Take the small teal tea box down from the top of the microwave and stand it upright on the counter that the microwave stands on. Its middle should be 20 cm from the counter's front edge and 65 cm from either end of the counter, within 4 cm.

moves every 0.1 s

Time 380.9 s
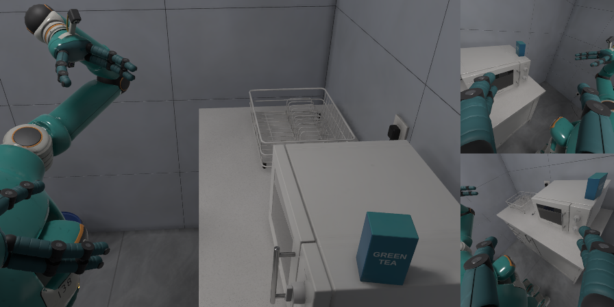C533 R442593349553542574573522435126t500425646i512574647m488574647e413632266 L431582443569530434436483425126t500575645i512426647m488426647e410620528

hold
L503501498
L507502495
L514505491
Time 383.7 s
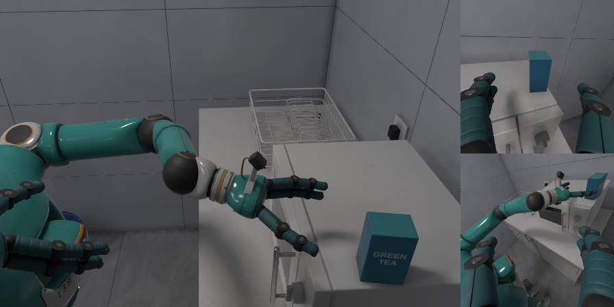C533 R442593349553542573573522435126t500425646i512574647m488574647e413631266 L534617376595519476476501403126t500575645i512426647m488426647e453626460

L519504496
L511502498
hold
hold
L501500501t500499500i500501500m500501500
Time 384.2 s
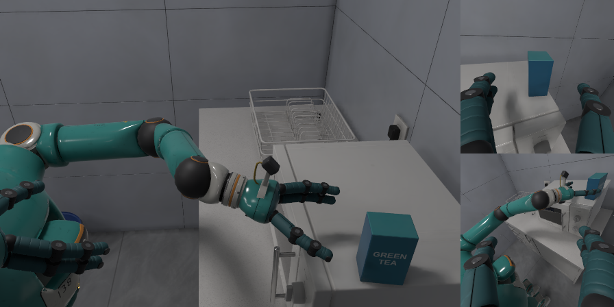C533 R442593349553542574573522435126t500425646i512574647m488574647e413632266 L537618375595519476475500403126t500575645i512426647m488426647e453626457

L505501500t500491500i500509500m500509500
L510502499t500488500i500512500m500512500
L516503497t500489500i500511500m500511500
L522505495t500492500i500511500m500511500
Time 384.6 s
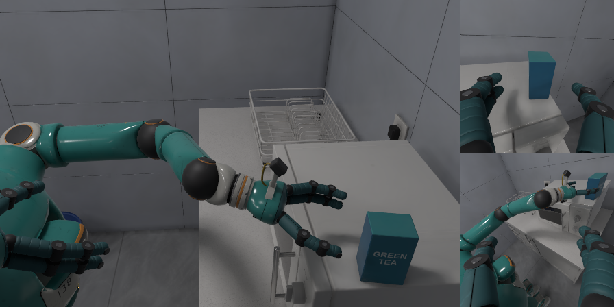C533 R442593349553542574573522435126t500425646i512574647m488574647e413632266 L542619375595519476476500403109t500564646i512438647m488438647e453627454

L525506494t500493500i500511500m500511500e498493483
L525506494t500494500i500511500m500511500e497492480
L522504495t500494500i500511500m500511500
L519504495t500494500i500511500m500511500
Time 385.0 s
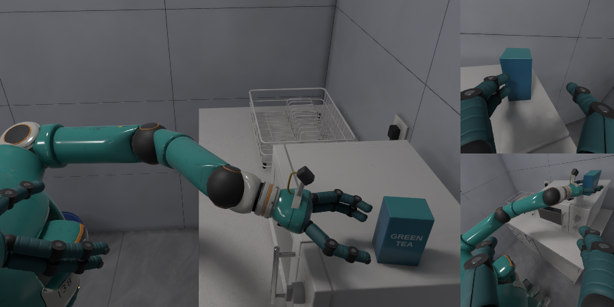C533 R442593349553542574573522435126t500425646i512574647m488574647e413631266 L552621372595519476476501403088t500556646i512450647m488450647e452625445

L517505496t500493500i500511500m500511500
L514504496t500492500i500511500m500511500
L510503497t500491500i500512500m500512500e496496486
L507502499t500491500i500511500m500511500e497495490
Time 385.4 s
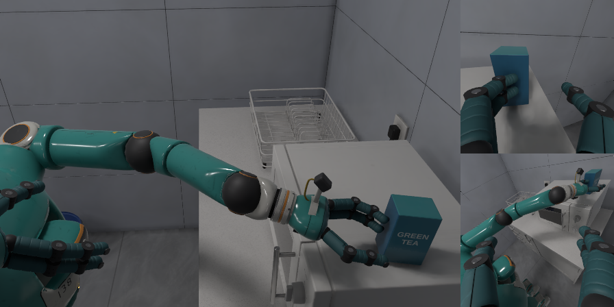C533 R442593349553542574573522435126t500425646i512574647m488574647e413632266 L558622371595519476475501403066t500547646i512463647m488463647e450624437

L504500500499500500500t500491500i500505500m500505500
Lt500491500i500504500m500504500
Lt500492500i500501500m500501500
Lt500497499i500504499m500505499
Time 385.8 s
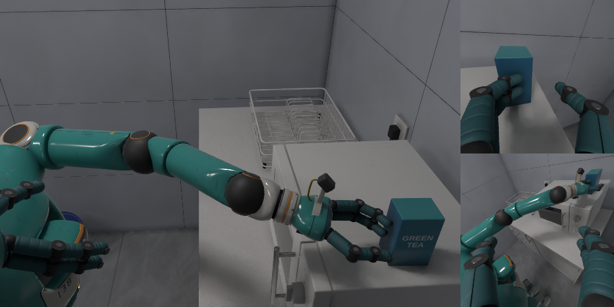C533 R442593349553542574573522435126t500425646i512574647m488574647e413632266 L559622371595519476475500403049t500536646i512470647m488470647e450623436

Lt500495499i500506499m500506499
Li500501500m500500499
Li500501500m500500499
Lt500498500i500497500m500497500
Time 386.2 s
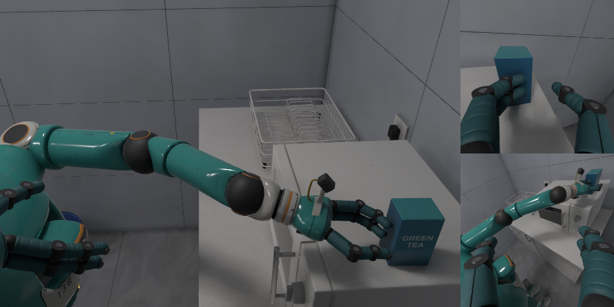C533 R442593349553542574573522435126t500425646i512574647m488574647e413632266 L559622371595519476475500403042t500532645i512473646m488472646e450623436

Lm500498501
Li500498500
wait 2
L496499501t500509500i500491500m500491500
L491498503t500517500i500482500m500483500
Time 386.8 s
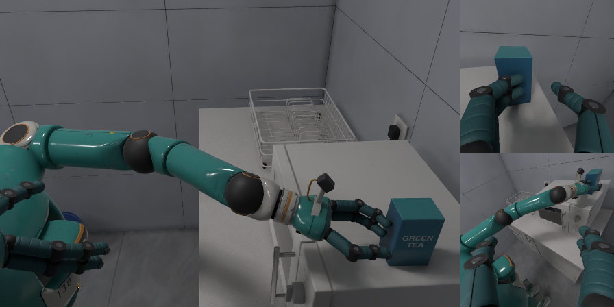C533 R442593349553542574573522435126t500425646i512574647m488574647e413632266 L559622371595519476475500403046t500532645i512469646m488469647e450623437

L485497507500499499500t500524500i500475500m500476500
L481496510500498497500t500524500i500474500m500473499
L480495515499497496500t500527500i500472500m500473500
L481496519499496496500t500519501i500479500m500479500e502496531
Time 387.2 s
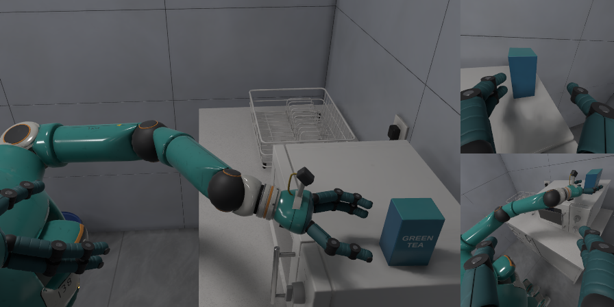C533 R442593349553542574573522435126t500425646i512574647m488574647e413632266 L551621375596515478478500402106t500562646i512439647m488438647e452624449

L487497520499497496500m500488499e500491526
L494498518500498497500t500506499e499494520
L501500514e500499512
L504501509500499500500t500502499e501501506
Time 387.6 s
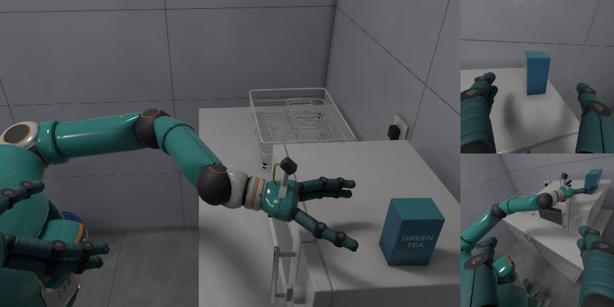C533 R442593349553542574573522435126t500425646i512574647m488574647e413632266 L548620383598511482481500402126t500575646i512426647m488427646e452621458

L503500504e500500503
hold
hold
hold
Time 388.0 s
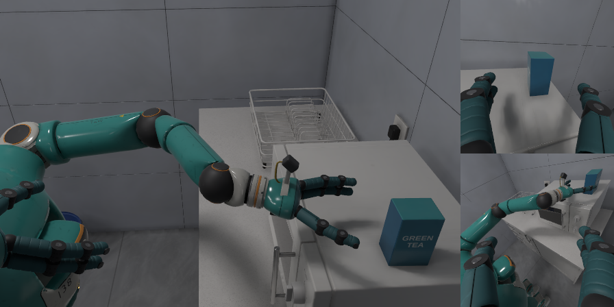C533 R442593349553542574573522435126t500425646i512574647m488574647e413632266 L549620384598510482482500402126t500575645i512426647m488426646e453621459

L500501500
hold
R501502500 L499498500
R503506500500500501500e505506501 L499496500e504501503
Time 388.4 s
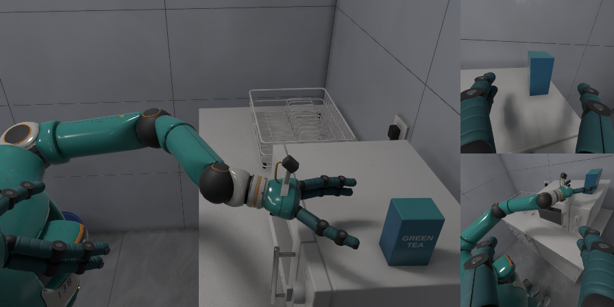C533 R442593349553542574573522435126t500425646i512574647m488574647e414632266 L549620384598511482482500402126t500575645i512426647m488426646e453621459

R505512500e510510501 L499496500500500499500e509504505
R504516501500500502500e514514501 Le513509507
R501515501e514514501 L500495500e513509507
R498515500e512515501 Le513510505
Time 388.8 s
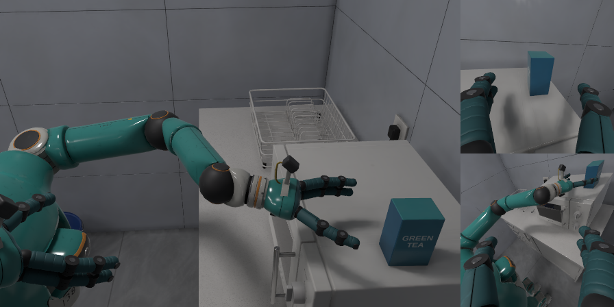C533 R444600349552544573572524435126t500425646i512574647m488574647e419638266 L549620384598510482482500402126t500575645i512426647m488426646e457625461

R496515499500500499500e511516501 L499497500e511511504
R496513500e509514501 L500498500500500500500e509510502
R497510500500500499500e506511501 L500498500e507509501
R497507500500500499500 L500501500e505508500
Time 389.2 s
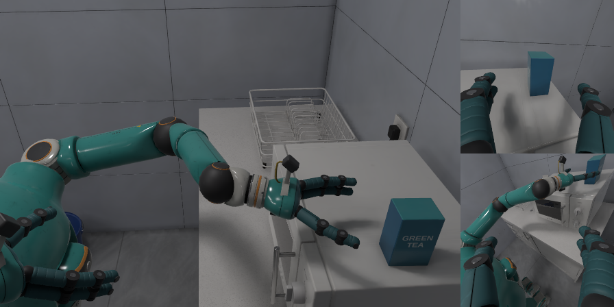C533 R443606349553543573572523435126t500425646i512574647m488574647e423644266 L549620384598511482482500402126t500575645i512426647m488426646e462630462

R496502500 L500500500
R497500500500499499500
hold
L501503500
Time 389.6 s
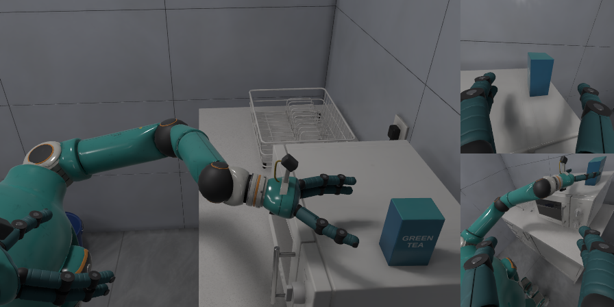C533 R441606349553542574573521435126t500425646i512574647m488574647e423645266 L549620384598510482482500402126t500575645i512426647m488426646e462630462

hold
Lt500499500i500501500m500501500
L503501499t500490500i500509500m500510500
L508502498t500488500i500512499m500513500
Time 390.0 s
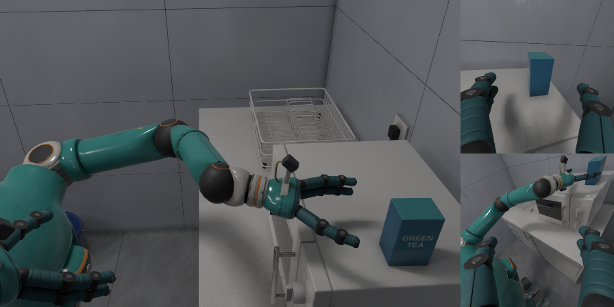C533 R442606349553542574573522435126t500425646i512574647m488574647e423645266 L549620384598510482482500402126t500573646i512429647m488429647e462630462

L516503497500499501500t500489500i500510499m500512500
L522503495500498502500t500492500i500510500m500511500
L526503495500498502500t500493500i500512500m500512500
L527504495501498502500t500494500i500512500m500512500
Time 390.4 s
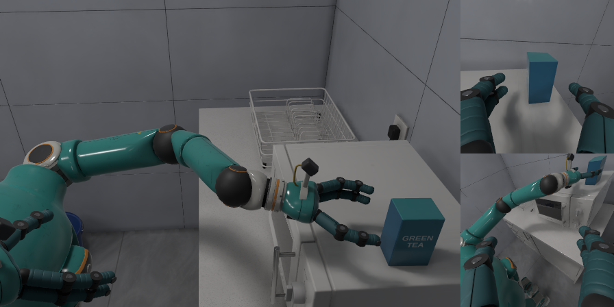C533 R442607349553542574573522435126t500425646i512574647m488574647e423645267 L558620382598512484484500401098t500559646i512444647m488445647e462631454

L526505496501498502500t500494500i500511500m500512500
L523505496t500493500i500512500m500512500e496496474
L519504497t500492500i500512500m500512500e496497478
L515502499t500491500i500512500m500512500e497500480
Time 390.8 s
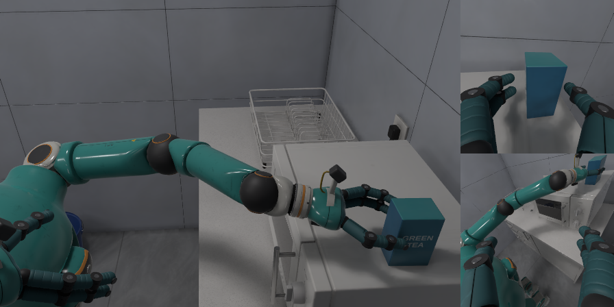C533 R442607349553542574573522435126t500425646i512574647m488574647e423645266 L568622381598514486486501401075t500551646i512458647m488460647e461630443

L512501499t500491500i500512500m500511500
L510502498t500491500i500505500m500505500
L506503498t500491500i500505500m500504500
L502501500t500489500i500503500
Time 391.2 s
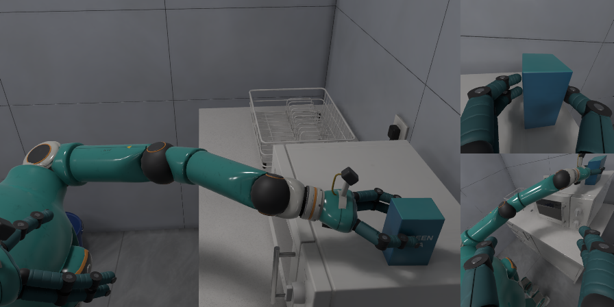C533 R442607349553542574573522435126t500425646i512574647m488574647e423645266 L572622380598514486486501401056t500541646i512467647m488468647e459631435

Lt500500499i500502500
Lt500498499i500504499m500505499
Lt500495498i500507498m500508498
Lt500492499
Lt500491499i500507499m500508499
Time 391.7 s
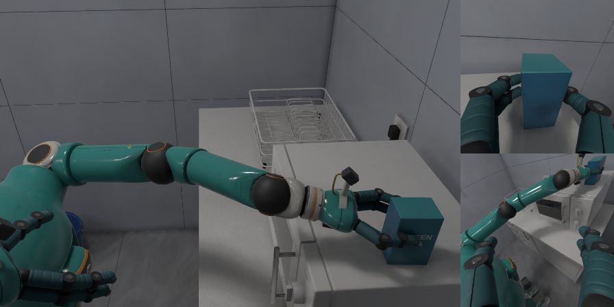C533 R442607349553542574573522435126t500425646i512574647m488574647e423645266 L572622380598514486486501401051t500539645i512470646m488470646e459631436

L499497502t500491499
L497492504
L491486510
L484484517
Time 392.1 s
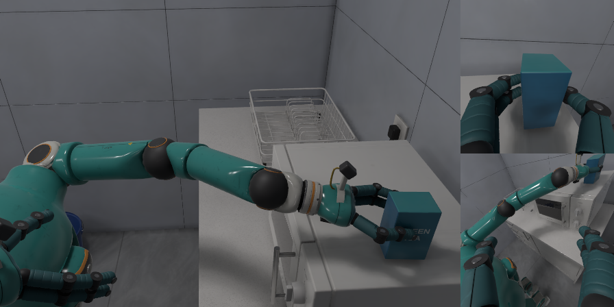C533 R442607349553542574573522435126t500425646i512574647m488574647e423645267 L570619382598514486486501401051t500539645i512470646m488471647e460629440

L478482527500501500500
L471481533500502500500
L467482538500506501500
R500500500 L465484540501511502500
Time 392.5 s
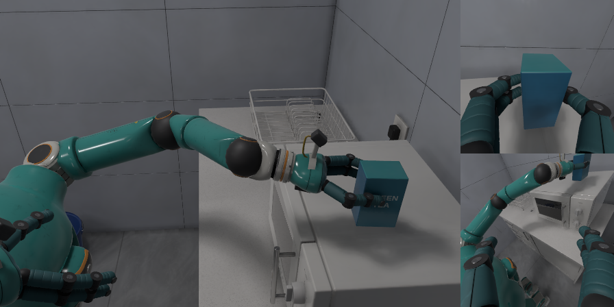C533 R442607349553542574573522435126t500425646i512574647m488574647e423645267 L559612396597515482482500402051t500539645i512470646m488471647e460624466

L468487539501514503500
L472491534501517504500
L476494530500518504500
L478496528499519503500
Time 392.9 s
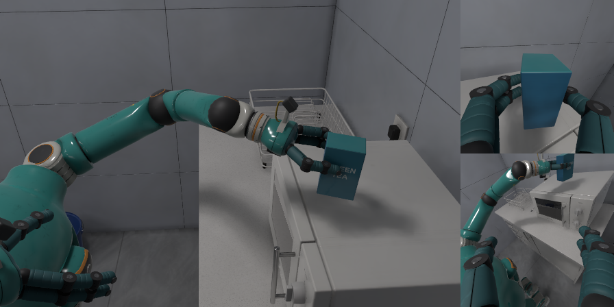C533 R442607349553542574573522435126t500425646i512574647m488574647e423645267 L547609411590521461460500408051t500539645i512470646m488471647e452623491

L477498530498519501500
L474500534496518500500
L470503537495516499500
L466504540494514496500
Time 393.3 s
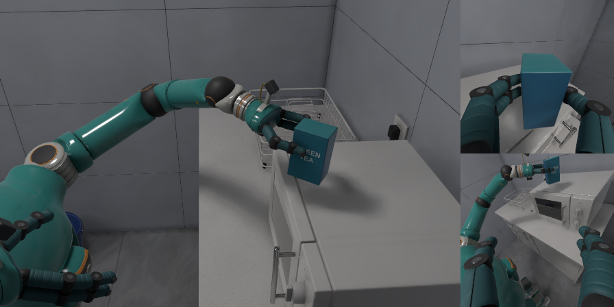C533 R442607349553542574573522435126t500425646i512574647m488574647e423645267 L535610425576519438437495422051t500539645i512470646m488471647e442628510

L463505540494512495500
L461506540495509494500
L462507539497507494500
L463509539499506494500
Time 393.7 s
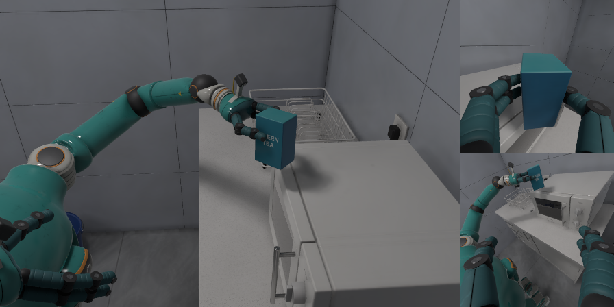C533 R442607349553542574573522435126t500425646i512574647m488574647e423645267 L518613442567509426427495432051t500539645i512470646m488471647e424638527

L465512540501505495500
L468515541503504496500e454511520
L474517540504503497500e456502515
L482521539505501499500e462498510
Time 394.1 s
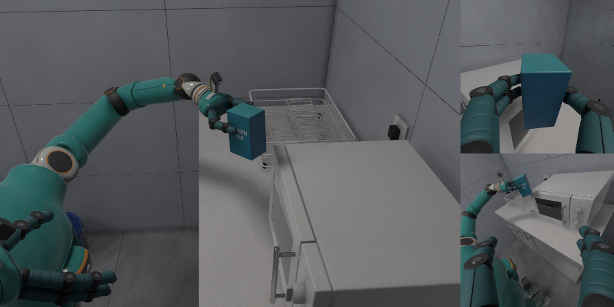C533 R442607349553542574573522435126t500425646i512574647m488574647e423645267 L504619459563508423422502437051t500539645i512470646m488471647e405642536

L490525539505498501500e467499507
L498529540504494501500
L505535540502491502500
L510537538501489502500
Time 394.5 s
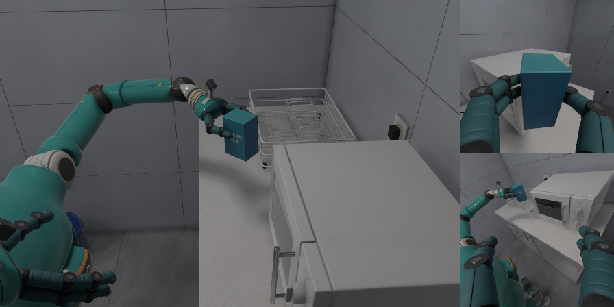C533 R442607349553542574573522435126t500425646i512574647m488574647e423645266 L502632477569513428427504431051t500539645i512470646m488471647e392642539

L513539536500488502500
L516541533499488502500
L517542530499489501500
L517544526498490501500
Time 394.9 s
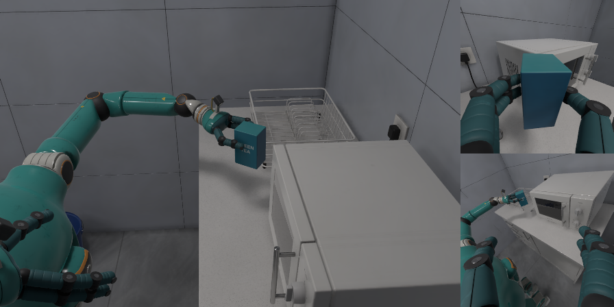C533 R442607349553542574573522435126t500425646i512574647m488574647e423645266 L509650491579514441440502420051t500539645i512470646m488471647e390650540

L516546522498492501500e506526500
L515547518499495500500e506530499
L513545514500497500500e507535497
L510542510e507538495
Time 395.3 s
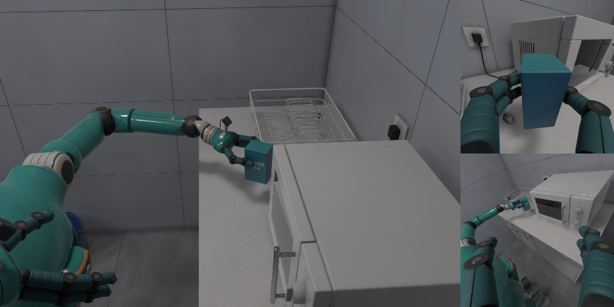C533 R442607349553542574573522435126t500425646i512574647m488574647e423645266 L516671499584514447447500415051t500539645i512470646m488471647e392664540

L507534506e505536493
L504531504m500508498e503531493
L503523503e502522494
L501517501
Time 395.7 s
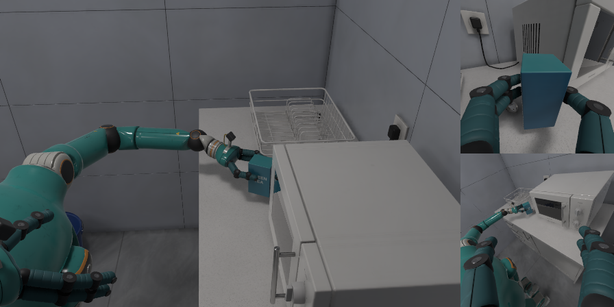C533 R442607349553542574573522435126t500425646i512574647m488574647e423645266 L518684501584514447447500415051t500539645i512470646m488471647e394677537

L500510500
hold
hold
hold
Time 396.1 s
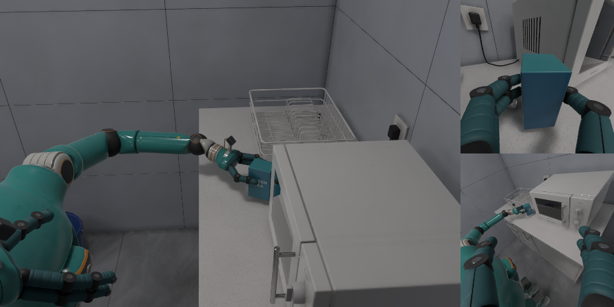C533 R442607349553542574573522435126t500425646i512574647m488574647e423645266 L519687501584514447447500415050t500539645i512470646m488471647e394679536

L500501500
L500503500
L500505500e499509497
L500505501e499510497
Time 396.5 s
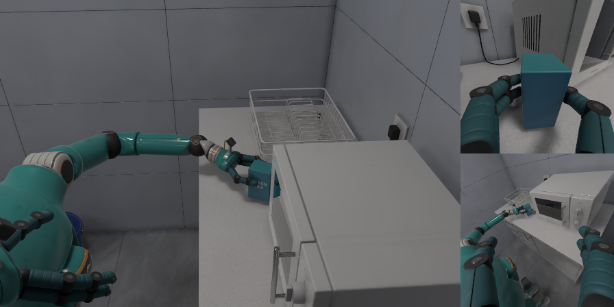C533 R442607349553542574573522435126t500425646i512574647m488574647e423645266 L518689500584514447447500415050t500539645i512470646m488471647e394681535

L500505501e499508497
L500505500
L500505500
L500507500
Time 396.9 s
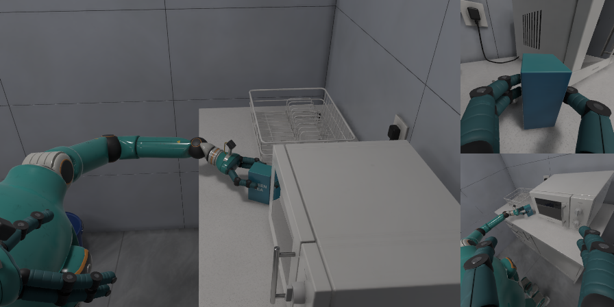C533 R442607349553542574573522435126t500425646i512574647m488574647e423645267 L519691501584514447447500415050t500539645i512470646m488471647e394684534

L500506500
L499505500
L499505500
L500499500
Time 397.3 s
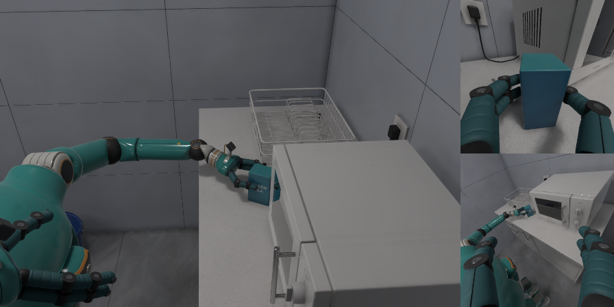C533 R442607349553542574573522435126t500425646i512574647m488574647e423645267 L519692501584514447447500415050t500538645i512470647m488471647e394686534

hold
hold
hold
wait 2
L499500500t500494500i500505499m500506499
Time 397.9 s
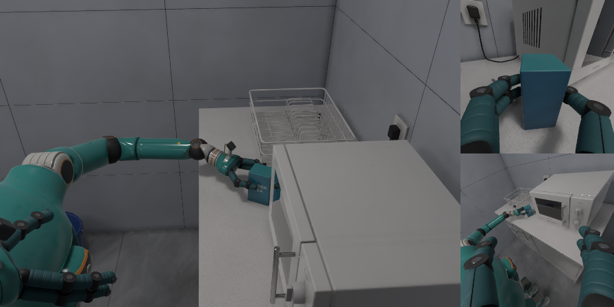C533 R442607349553542574573522435126t500425646i512574647m488574647e423645267 L519692501584514447447500415050t500539645i512470647m488471647e394685534

Lt500498500i500501500m500502500
Lt500501500i500499500m500499500
L498499501t500502500i500497500m500498500
L495499503t500503500i500496500m500496500
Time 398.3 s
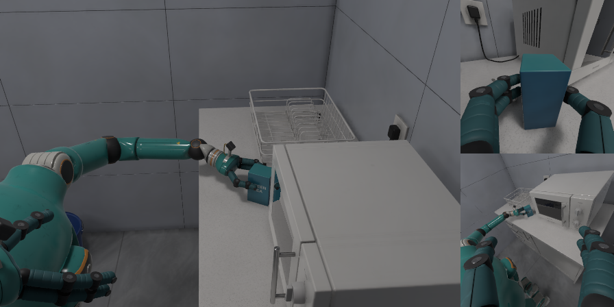C533 R442607349553542574573522435126t500425646i512574647m488574647e423645267 L518692501584514447447500415054t500540645i512469647m488469647e393685534

L492498505t500504500i500495500m500495500
L487496508t500512500i500485500m500483500
L482494510t500518500i500478500m500477500
L477490513t500522500i500476500m500475500e477500502
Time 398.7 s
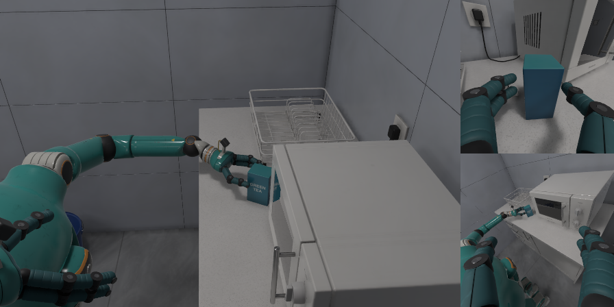C533 R442607349553542574573522435126t500425646i512574647m488574647e423645267 L513690504584514447447500415079t500552646i512455647m488455647e388684535

L473486515t500513500e475498502
L472480517t500505500i500491499e474491504
L474474516m500497499
L479473511t500499500
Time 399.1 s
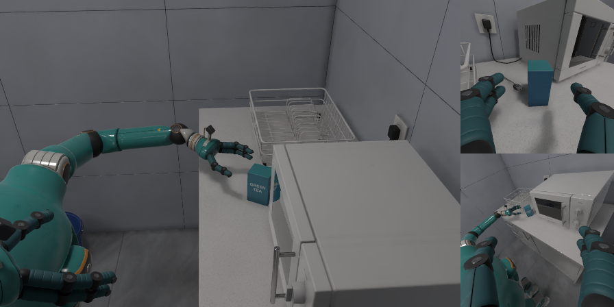C533 R442607349553542574573522435126t500425646i512574647m488574647e423645267 L501682512584514448447500415107t500564646i512439647m488439647e377680537

L486475508
L491481505
L495486503
L498493501
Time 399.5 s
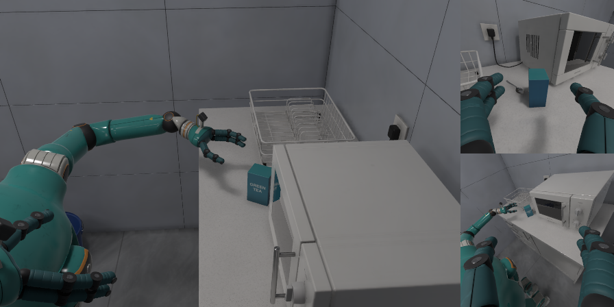C533 R442607349553542574573522435126t500425646i512574647m488574647e423645267 L496673515584514448447500415107t500563646i512438646m488439646e373675538

hold
hold
hold
hold
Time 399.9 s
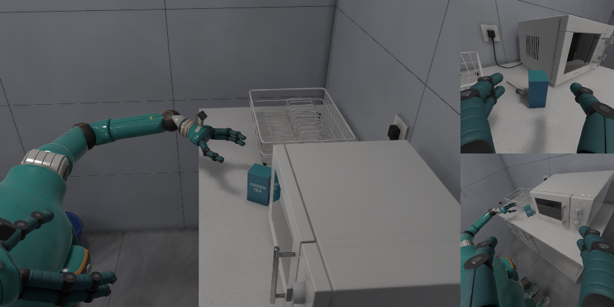C533 R442607349553542574573522435126t500425646i512574647m488574647e423645267 L496673515584514448447500415107t500563646i512438646m488439646e373675538

hold
hold
hold
hold
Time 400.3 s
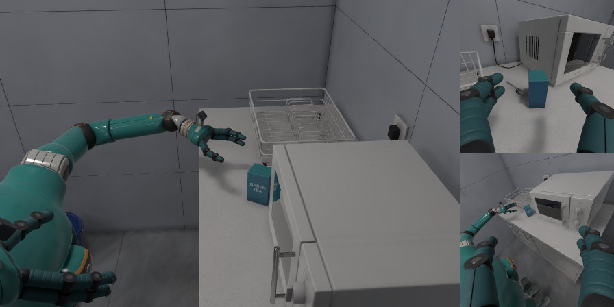C533 R442607349553542574573522435126t500425646i512574647m488574647e423645267 L496673515584514448447500415107t500563646i512438646m488439646e373675538

done
